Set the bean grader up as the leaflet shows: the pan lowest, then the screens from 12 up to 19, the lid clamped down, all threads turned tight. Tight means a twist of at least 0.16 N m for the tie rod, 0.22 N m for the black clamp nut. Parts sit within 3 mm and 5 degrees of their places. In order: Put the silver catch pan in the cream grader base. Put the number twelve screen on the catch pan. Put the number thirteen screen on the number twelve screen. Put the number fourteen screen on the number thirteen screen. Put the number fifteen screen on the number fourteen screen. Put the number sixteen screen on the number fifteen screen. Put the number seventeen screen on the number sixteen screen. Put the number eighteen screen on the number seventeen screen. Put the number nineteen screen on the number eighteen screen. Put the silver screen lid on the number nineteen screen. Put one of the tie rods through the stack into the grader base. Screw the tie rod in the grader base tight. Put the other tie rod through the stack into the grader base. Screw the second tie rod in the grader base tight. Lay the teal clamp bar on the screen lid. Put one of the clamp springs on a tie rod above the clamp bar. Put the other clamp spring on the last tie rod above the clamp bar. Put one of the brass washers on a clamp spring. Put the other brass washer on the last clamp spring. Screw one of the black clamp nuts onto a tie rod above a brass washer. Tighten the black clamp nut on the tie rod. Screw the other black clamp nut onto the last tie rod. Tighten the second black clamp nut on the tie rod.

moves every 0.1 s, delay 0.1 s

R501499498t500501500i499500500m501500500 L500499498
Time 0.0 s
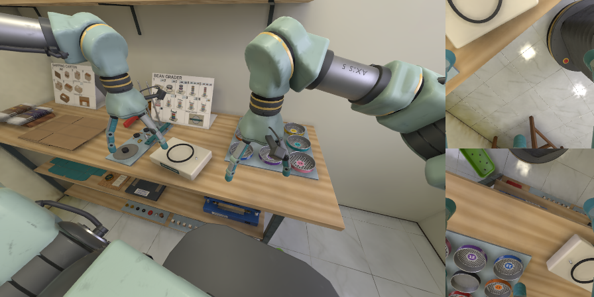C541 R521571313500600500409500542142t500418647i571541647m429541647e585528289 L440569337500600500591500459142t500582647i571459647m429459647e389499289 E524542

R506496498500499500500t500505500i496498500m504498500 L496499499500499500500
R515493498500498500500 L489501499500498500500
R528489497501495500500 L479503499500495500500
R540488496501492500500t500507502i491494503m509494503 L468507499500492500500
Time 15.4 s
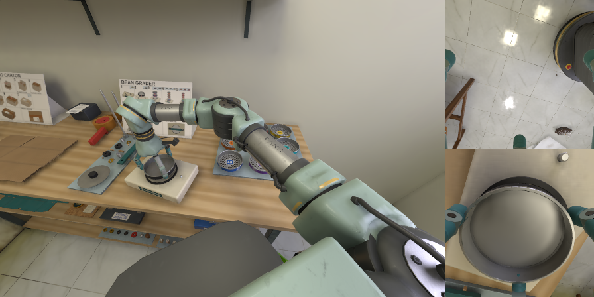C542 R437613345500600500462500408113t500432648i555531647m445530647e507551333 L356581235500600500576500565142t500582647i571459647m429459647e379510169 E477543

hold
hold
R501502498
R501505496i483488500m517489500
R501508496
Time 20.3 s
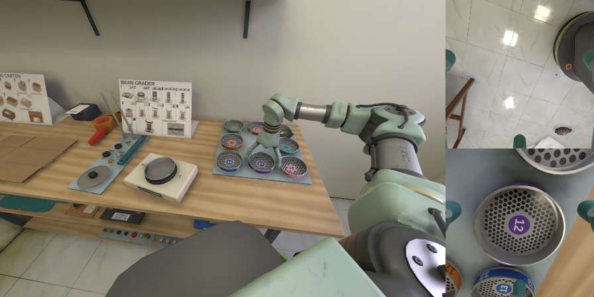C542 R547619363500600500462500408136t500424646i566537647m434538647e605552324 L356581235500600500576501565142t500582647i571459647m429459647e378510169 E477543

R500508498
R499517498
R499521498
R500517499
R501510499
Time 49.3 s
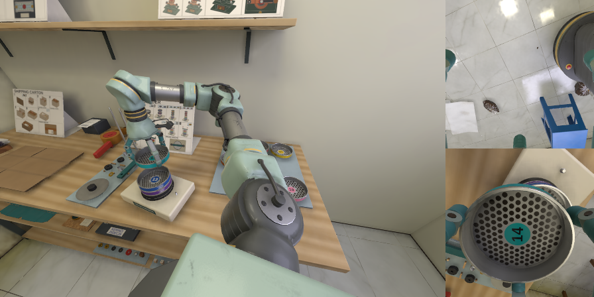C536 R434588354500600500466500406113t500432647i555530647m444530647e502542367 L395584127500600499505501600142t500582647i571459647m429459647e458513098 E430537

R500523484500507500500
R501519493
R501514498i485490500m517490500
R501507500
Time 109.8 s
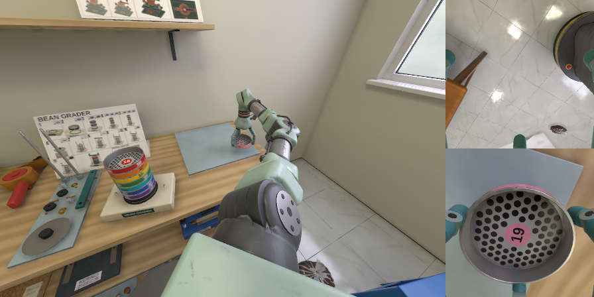C536 R527615423500600501515501401113t500432648i555531647m445531647e554568359 L394584127500600499505501600142t500582647i571459647m429459647e457512098 E430537

R456465467
R452462464499499501500
R450459463
R449456462
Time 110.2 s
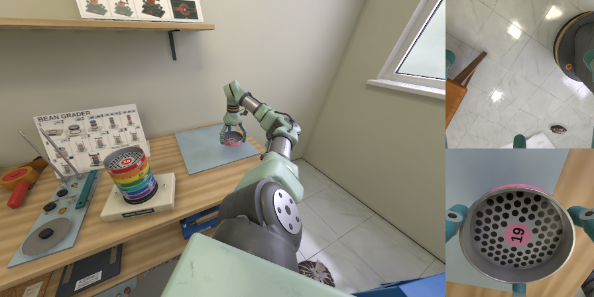C536 R511604412500600501515501401113t500432648i555531647m445531647e554565360 L394584127500600499505501600142t500582647i571459647m429459647e457512098 E430537

R450453462
R452451462
R453452461
R452456460
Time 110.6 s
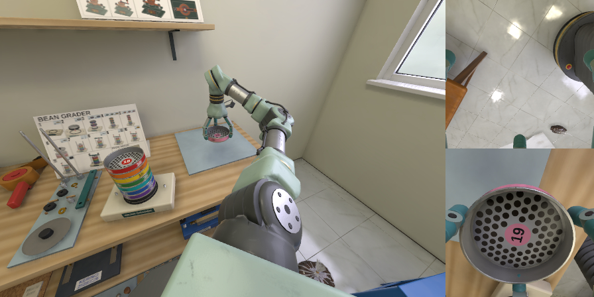C536 R493588399500600500516500401113t500432648i555531647m445531647e546557363 L394584127500600499505501600142t500582647i571459647m429459647e457512098 E430537

R451464459
R450472458e468464504
R447479457e466461502
R444482455e462460500
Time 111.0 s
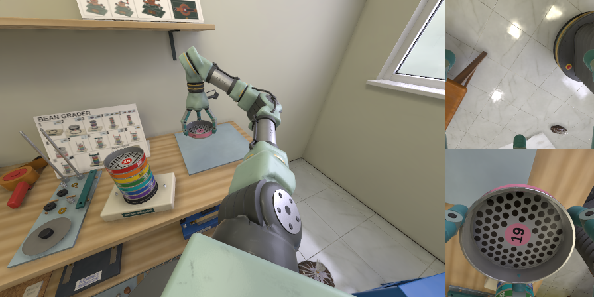C536 R473574383501600500516500401113t500432648i555531647m445531647e532543367 L394584127500600499505501600142t500582647i571459647m429459647e457512098 E430537

R440485453e455462498
R440489453e452467496
R439491454e447470493
R439493454e444473490
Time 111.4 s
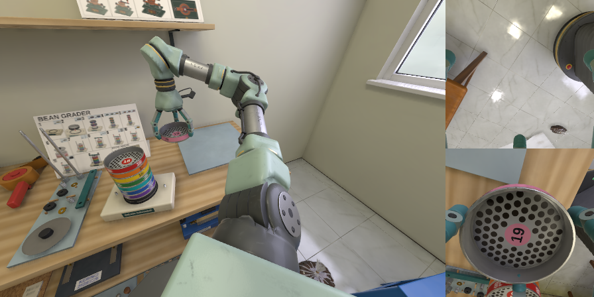C536 R451569367501600500516500401113t500432648i555531647m445531647e515530365 L394584127500600499505501600142t500582647i571459647m429459647e457512098 E430537

R440494455e442474486
R442496457
R449498462e449481482
R458500468e458486483
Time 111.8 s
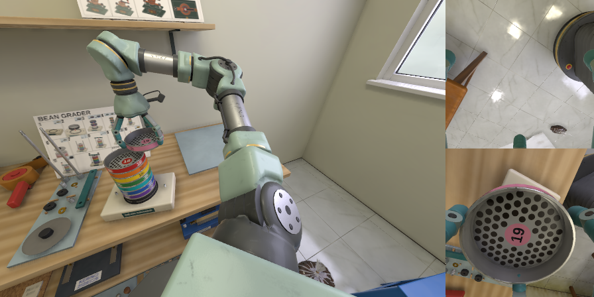C536 R432567352501600500516500401113t500432648i555531647m445531647e500523362 L395584127500600499505501600142t500582647i571459647m429459647e458512098 E430537

R472504479e471492488
R484508488e483499494
R494510496e493501498
R499508500e497500499
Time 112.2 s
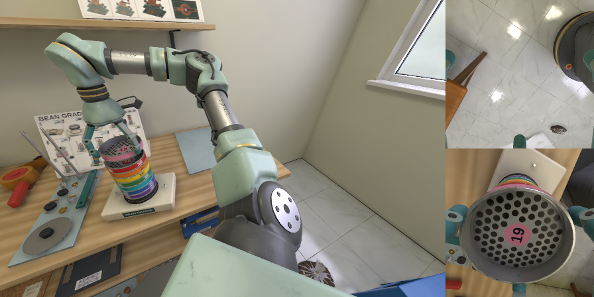C536 R420569343501600500516500401113t500432648i555531647m445531647e488519357 L395584127500600500505500600142t500582647i571459647m429459647e458512098 E430537

R501504501i484490500m515490500
hold
hold
hold
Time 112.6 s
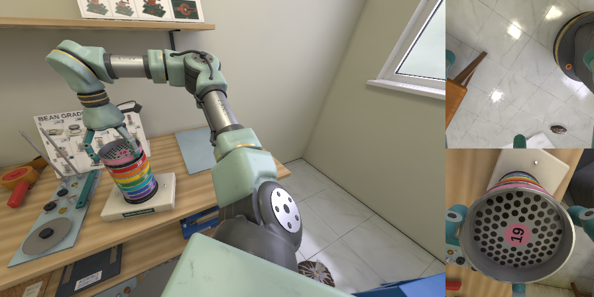C536 R419571343500600500516500401113t500432647i555531647m445530647e488519357 L395584127500600499505501600142t500582647i571459647m429459647e458512098 E430537

hold
hold
R502499501
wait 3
R500502500
R500506500
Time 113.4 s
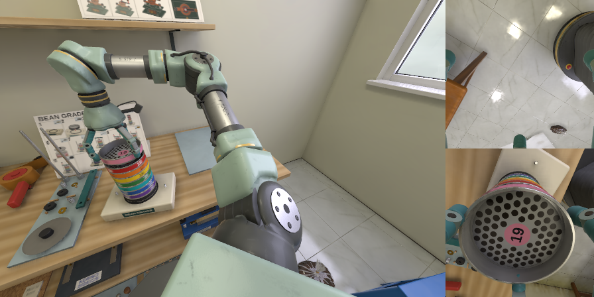C536 R419572343500600500516500401113t500432647i555531647m445530647e488519357 L395584127500600499505500600142t500582647i571459647m429459647e458512098 E430537

R500509500
R501509501
hold
hold
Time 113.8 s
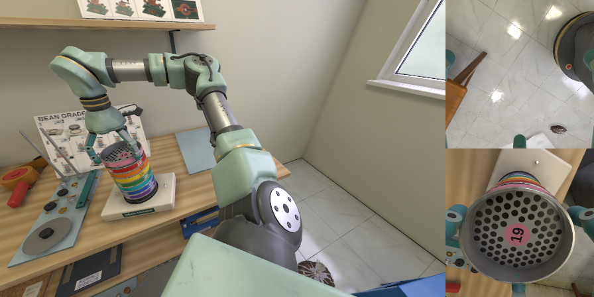C536 R419575344500600500516500401113t500432647i555531647m445530647e488521358 L395584127500600499505500600142t500582647i571459647m429459647e458512098 E430537

Rm516492501
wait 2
R501499500t500506501i492495501m508496501
Rt500499500i499500500m500499500
Rt500498500i501501500m499500500
Rt500497500i502501500m498501500
Rt500497500i503502500m497502500
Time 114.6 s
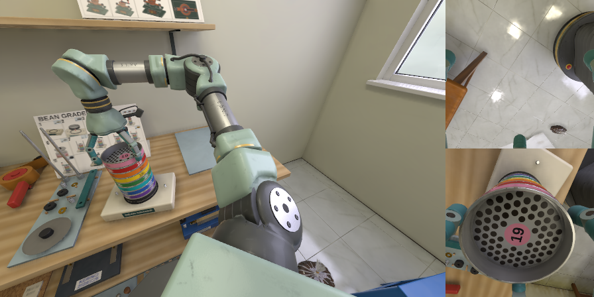C536 R419575344500600500516500401119t500429647i557532647m443531647e488521358 L395584127500600500505500600142t500582647i571459647m429459647e458512098 E430537

Rt500494500i507504500m493505500
Rt500493500i509506500m490507500
Rt500495499m492506499
Ri504503499
hold
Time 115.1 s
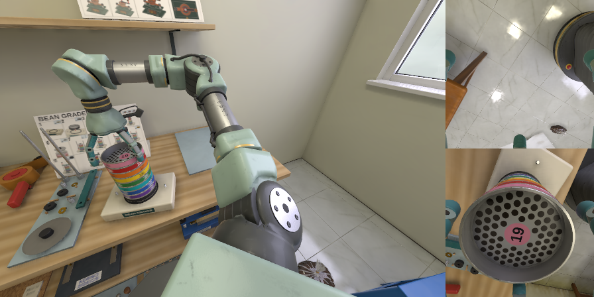C536 R419575344500600500516500401137t500422647i566538647m434538647e488521358 L395584127500600499505501600142t500582647i571459647m429459647e458512098 E430537

hold
hold
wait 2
R502497500e499495498 L501497500
R502492500e499490498 L501491500e498493500
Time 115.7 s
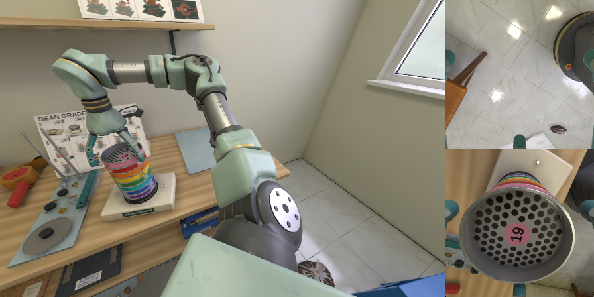C536 R419575344500600500516500401140t500421646i567539646m433539647e488520358 L395584127500600500505500600142t500582647i571459647m429459647e458512098 E430537

R501483500e498482499 L502483500e498484500
R501475500e498476499 L502474500e498476501
R501468500e498471498 L502468500e499472502
R502469500e498472498 L501469500e498473502
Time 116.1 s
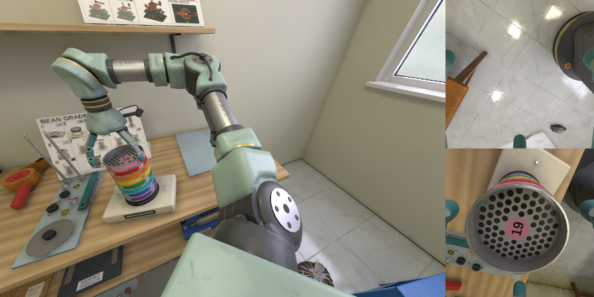C536 R419575344500600500516500401140t500421646i567539646m433539647e488520357 L395584127500600499505501600142t500582647i571459647m429459647e458512098 E430537

R501472500e498475499 L501472500e498475501
R501475500e498476500 L501474500e497476500
R501475500e498475500 L501474500e497475500
R502473500e498474500 L501473500e497474500
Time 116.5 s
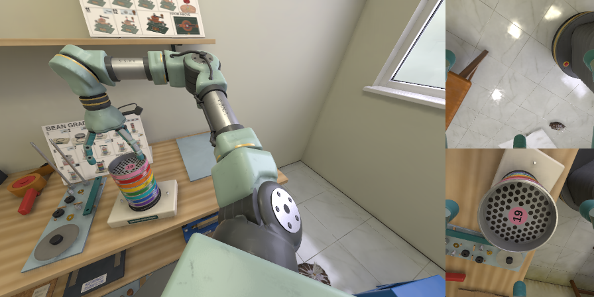C536 R419574344500600500516500401140t500421646i567539646m433539647e488518357 L395582127500600499505500600142t500582647i571459647m429459647e458510098 E430537

R502475500e498475500 L501475500e497475500
R502480500e498479501 L502481500e496479499
L502489500
hold
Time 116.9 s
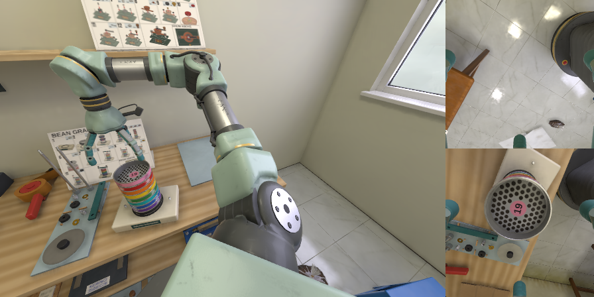C536 R419574343500600500516500401140t500421646i567539646m433539647e488519357 L395583127500600499505501600142t500582647i571459647m429459647e458512098 E430537

hold
hold
hold
hold
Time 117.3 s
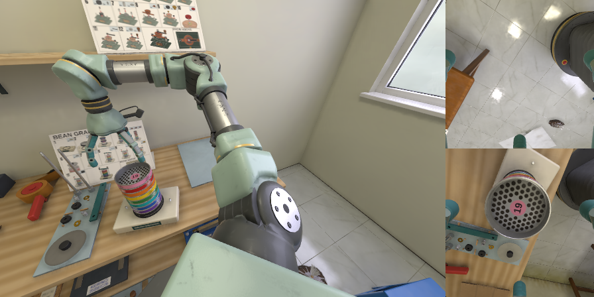C536 R419575343500600500516500401140t500421646i567539646m433539647e488520357 L395584127500600499505501600142t500582647i571459647m429459647e458512098 E430537

R511498504500503500500 L506498498t500497500i497502500m503502500
R521499508500506500500 L511498495t500488500i490506500m510506500
R537500514500511500500 L519499491t500488500i490506500m510506500
R550501518500516500500 L526500488t500490500i490505500m510505500
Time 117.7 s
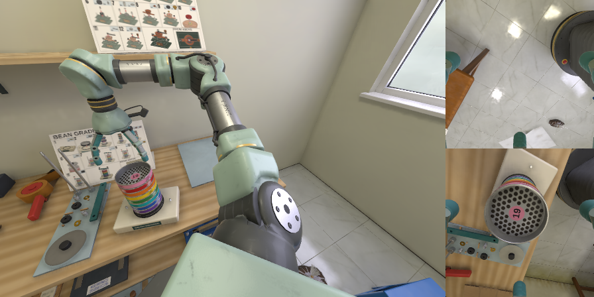C536 R425576346500600500509500400140t500421646i567539646m432539647e495521360 L398584125500600500505500600128t500572647i562464647m438464647e462512098 E430537

R561502523500523500500 L529502485t500493500i490505500m509505500
R566504525500528500500e560525516 L530504485501501500500t500495500i490506500m510506500
R567505526500530500500 L526504486t500495500i491506500m509506500
R565505525500531500500 L522503488t500494500i491506500m510506500
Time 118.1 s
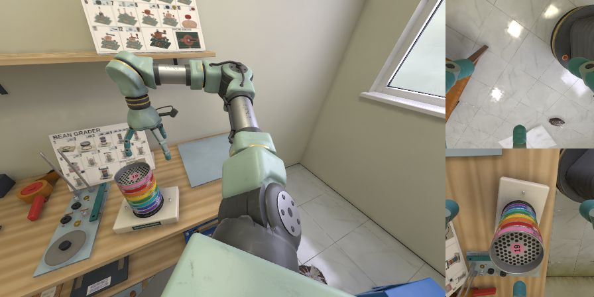C536 R444577353500600500482500402140t500421646i567539646m432539647e510526364 L406586120500600500506500600108t500565647i552469647m447469647e470511097 E430537

R560505523500529499500 L516502491t500493500i490506500m510506500
R554504520500525499500 L512501493499500500500t500492500i490506500m510505500
R546504517500521499500 Lt500492500i490506500m510506500
R539503515500517499500 L503499498t500491500i490506500m510506500
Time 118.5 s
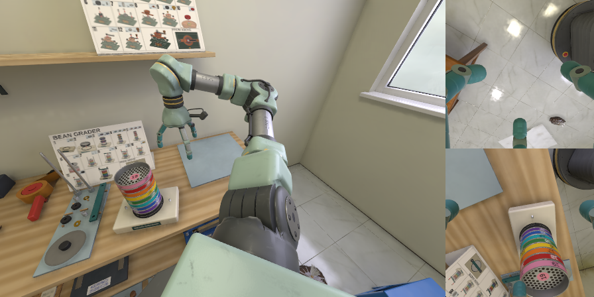C536 R465579361499600500449500414140t500421646i567539646m432539647e531539366 L412587117500600500506500600085t500556647i541476647m458476647e476510096 E430537

R532503513500513499500 Lt500491500i489506500m510506500
R528503511500510499500 Lt500491500i495502500m505503500
R524503509500508499500 Lt500488500i495503500m505503500
R521503508500507499500 Lt500488500i497502500m504502500
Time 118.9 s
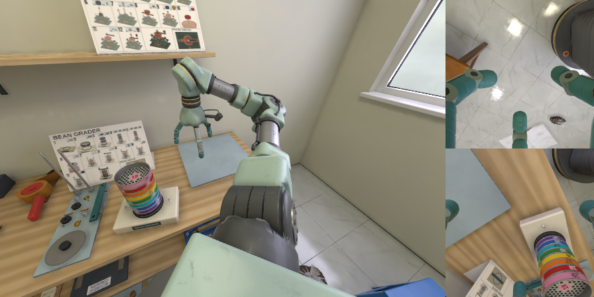C536 R477581366499600500436499423140t500421646i567539646m432539647e540550366 L412587117500600500506500600063t500545647i532482647m468482647e477510097 E430537

R517502506500506500500 Lt500498499i495503499m505502499
R514502505500505500500 Lt500490497i485509495m516509495
R512501504 Lt500496499i496502499m504502499
R510500503501502499500 Lt500488497i490506496m510506496
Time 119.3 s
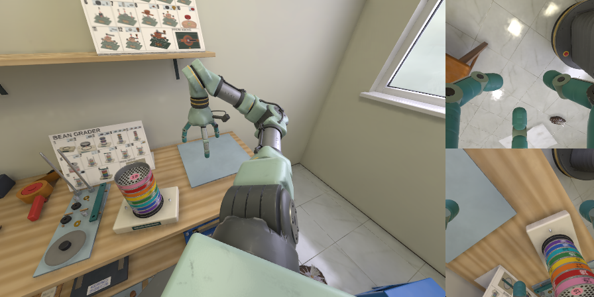C536 R483582369499600500430499428140t500421646i567539646m432539647e544558364 L412587117500600500506500600038t500533645i521488644m479488644e477510097 E430537

R507499502 Lt500502501i507496502m493496502
R505499501 Lt500502501i507496502m493496502
R503499500500501500500 Lt500504502
hold
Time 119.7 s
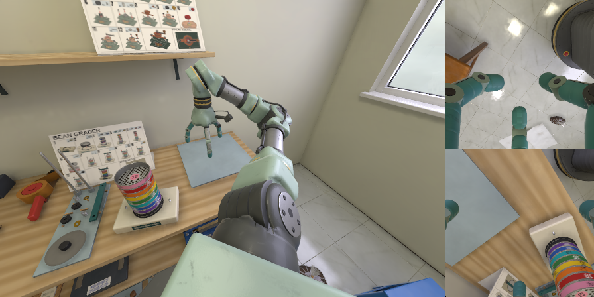C536 R485582369500600500429500429140t500421646i567539646m432539647e546557364 L412587117500600500506500600047t500533646i527485646m473484646e477510097 E430537

hold
hold
R502499500
Lm499500500
hold
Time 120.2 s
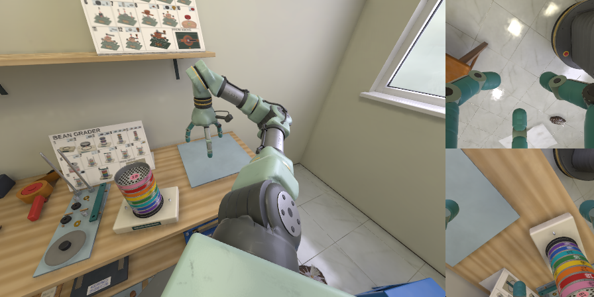C536 R485583369500600500429500430140t500421646i567539646m432539647e546558364 L412587117500600500506500600049t500533646i528484646m472484646e477510097 E430537

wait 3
R501499498 L501499499
L501500498
hold
R501498499
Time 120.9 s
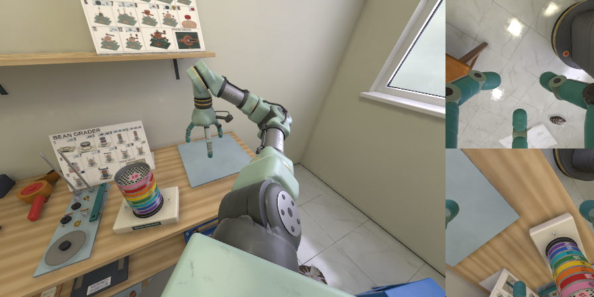C536 R485583369500600500429500430140t500421646i567539646m432539647e546558364 L412587117500600500506500600050t500533646i528484646m471484646e477510097 E430537

hold
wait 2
B500500499
B500501496
B499503491
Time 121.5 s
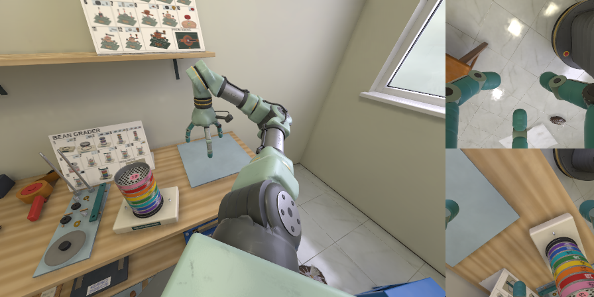C536 R485583369500600500429500430140t500421646i567539646m432539647e546558364 L412587117500600500506500600050t500533646i528484646m471484646e477510096 E430537

B499505485
B498507479
B498508474
B498510469
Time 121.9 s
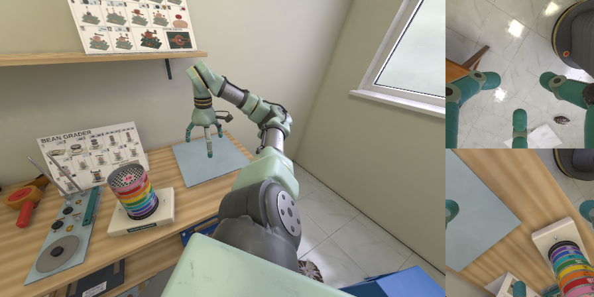C536 R485583369500600500429500430140t500421646i567539646m432539647e546558364 L412587117500600500506500600050t500533646i528484646m471484646e477510096 E430537

B498511464
L500499499 B497513459
B497514454
B497516449
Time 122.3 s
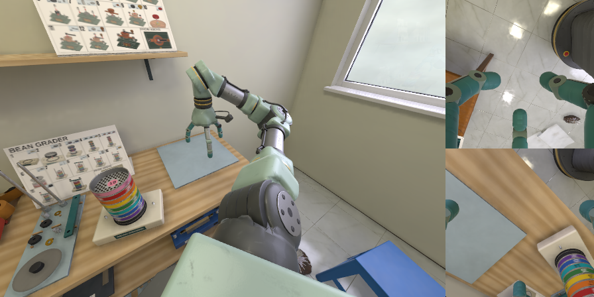C536 R485583369500600500429500430140t500421646i567539646m432539647e544558365 L412587116500600500506500600050t500533646i528484646m471484646e479510097 E430537

B497517445
B496518441
B496520437
B496521433
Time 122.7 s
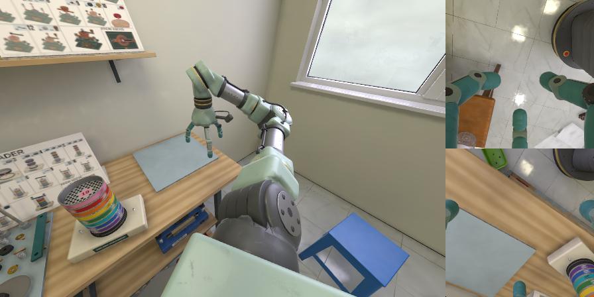C536 R485583369500600500429500430140t500421646i567539646m432539647e546558363 L412587116500600500506500600050t500533646i528484646m471484646e477510096 E430537

B496522430
B496523427
B495524423
B495525420
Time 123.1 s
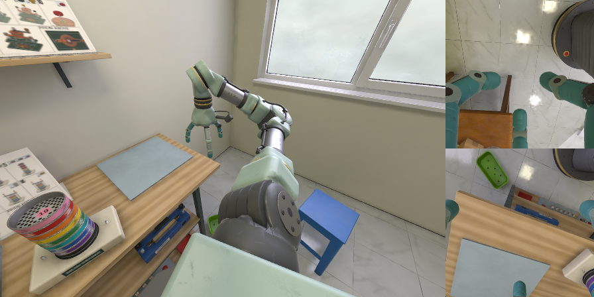C536 R485583369500600500429500430140t500421646i567539646m432539647e546558364 L412587116500600500506500600050t500533646i528484646m471484646e477510096 E430537

B495526418
B496526417
B496526415
B495527414
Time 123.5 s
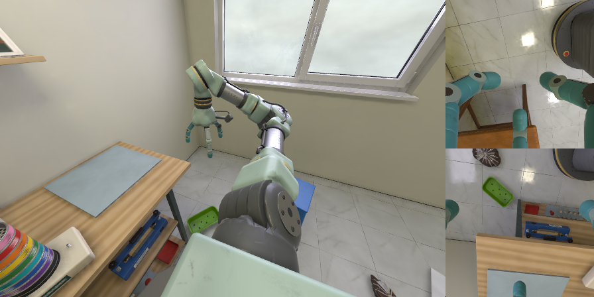C536 R485582369500600500429500430140t500421646i567539646m432539647e541558366 L411587117500600500506500600050t500533646i528484646m471484646e480510097 E430537

B495528412
B495528412
B495528411
B495528411
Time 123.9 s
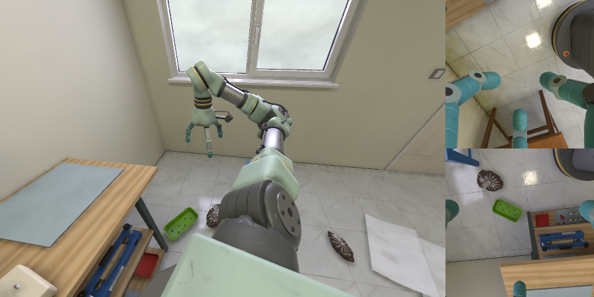C536 R485583369500600500429500430140t500421646i567539646m432539647e546558364 L411587117500600500506500600050t500533646i528484646m471484646e476510097 E430537

B496528411
B496527413
B495527414
B495527414
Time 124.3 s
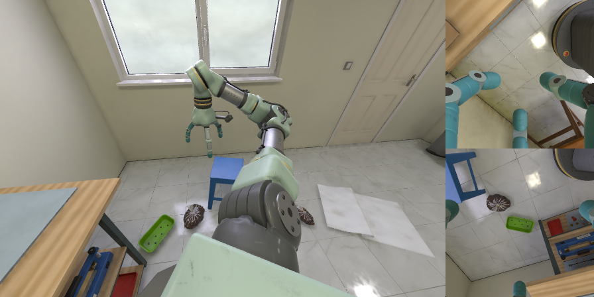C536 R485583369500600500429500430140t500421646i567539646m432539647e546558364 L412587117500600500506500600050t500533646i528484646m471484646e477510097 E430537

B495527416
B496526418
B496525421
B496524423
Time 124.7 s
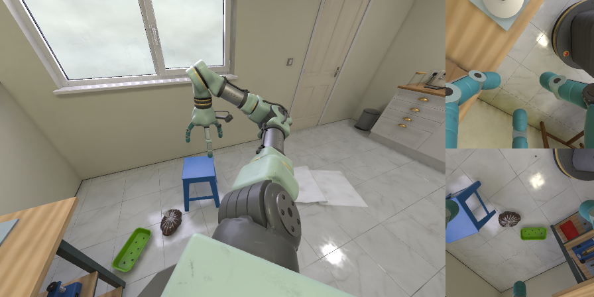C536 R485582369500600500429500430140t500421646i567539646m432539647e546558364 L411587117500600500506500600050t500533646i528484646m471484646e476510097 E430537

B495523426
B496522429
B496521432
B496520436
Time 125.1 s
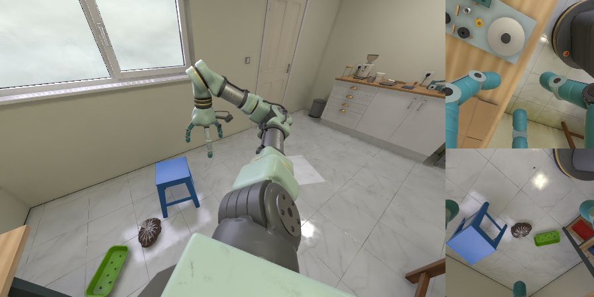C536 R485582369500600500429500430140t500421646i567539646m432539647e542558366 L412587117500600500506500600050t500533646i528484646m471484646e480510097 E430537

B496519440
B497517445
B497516449
B497515453
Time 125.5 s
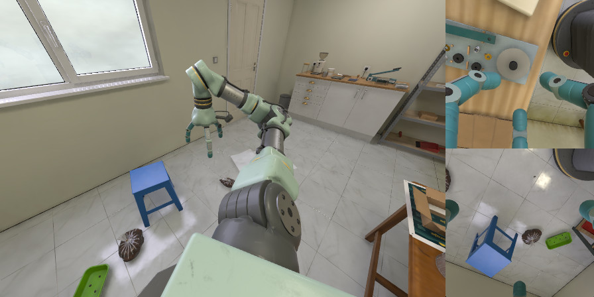C536 R485582369500600500429500430140t500421646i567539646m432539647e546558364 L412587117500600500506500600050t500533646i528484646m471484646e477510097 E430537

B497513458
B497511463
B498510468
B498508473
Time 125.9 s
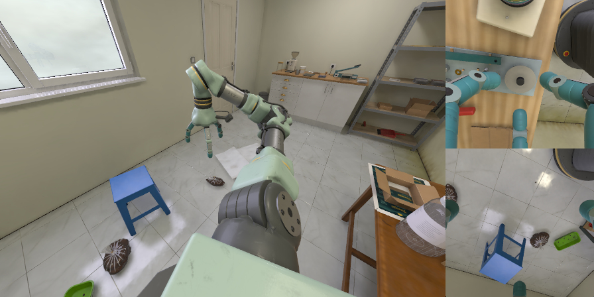C536 R485582369500600500429500430140t500421646i567539646m432539647e546558364 L412587117500600500506500600050t500533646i528484646m471484646e477510097 E430537

B499507479
B499505484
B499503489
hold
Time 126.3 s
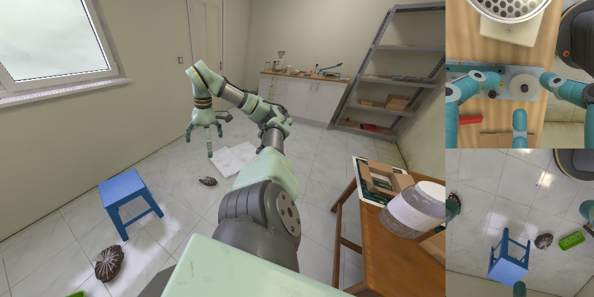C536 R485582369500600500429500430140t500421646i567539646m432539647e545558364 L412587117500600500506500600050t500533646i528484646m471484646e477510097 E430537

hold
hold
hold
hold
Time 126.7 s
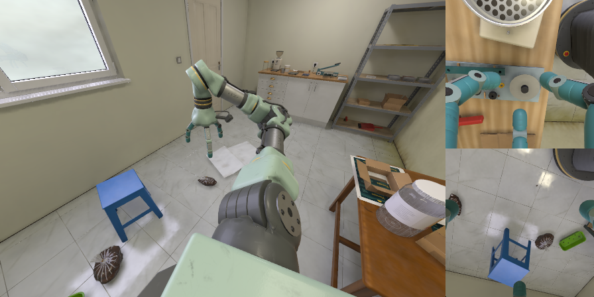C536 R485583369500600500429500430140t500421646i567539646m432539647e546558364 L412587116500600500506500600050t500533646i528484646m471484646e477510096 E430537

hold
E507500
E522500
E545501
E570502
